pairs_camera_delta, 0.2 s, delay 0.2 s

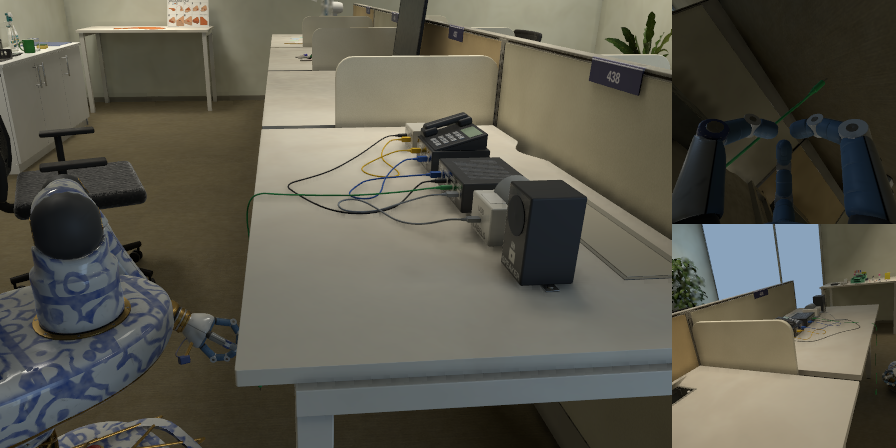R -244 315 1488, 85 48 22, -29 7 95, 16, tips 0 -16 132, 14 8 133, -14 8 133. Base. Camera 1195, 0 -93 -37

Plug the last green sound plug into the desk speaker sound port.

position x=+0 y=+36 z=+15 grip=+1 thumb thumb_x=+0 thumb_y=+0 thumb_z=+0 index index_x=+1 index_y=+0 index_z=+0 middle middle_x=-1 middle_y=+0 middle_z=+0 | base forward=+0 left=+0 turn_left=+0.0
